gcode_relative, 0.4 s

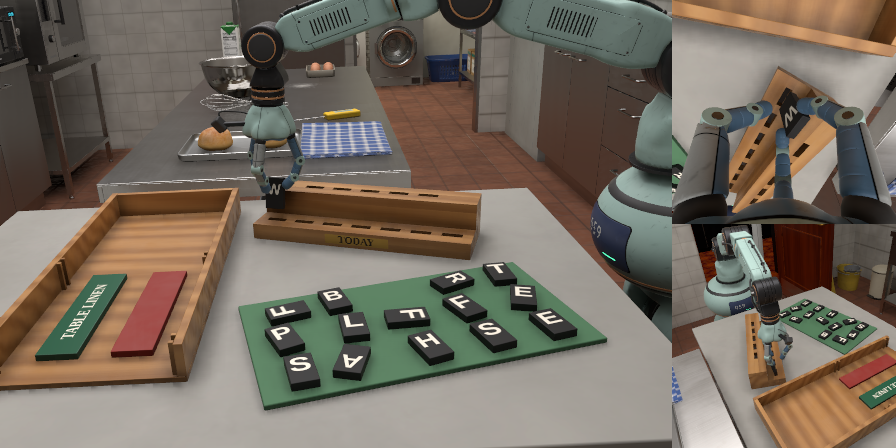R 690 -103 106, 4 -2 -100, -37 -93 0, 36, tips 0 -24 145, 24 12 146, -25 12 146. Base. Camera 594 1052 481, -2 -93 -37, -100 4 -4

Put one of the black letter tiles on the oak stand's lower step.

G91 G1 X-3.9 Y4.5 Z-13.2 A1.2 B-5.1 C-0.3 S20.9
